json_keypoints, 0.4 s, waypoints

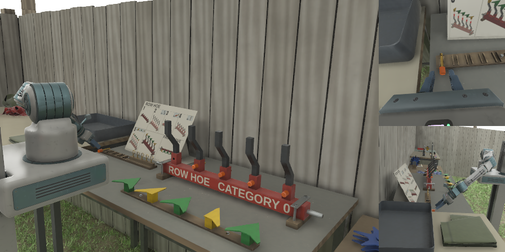R 579 554 52, 71 -2 -71, -1 -100 1, 35. Base. Camera -414 -930 552, 75 63 -22, 65 -76 2
{"arm": {"points": [493.8, 556.0, 137.2, 579.0, 581.7, 52.2, 578.3, 526.4, 52.7]}, "base": [0.0, 0.0, 0.000]}

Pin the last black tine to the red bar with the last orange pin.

{"arm": {"points": [511.4, 554.3, 107.4, 597.1, 579.8, 22.7, 596.5, 524.5, 23.5]}, "base": [0.2, 0.0, 0.000]}
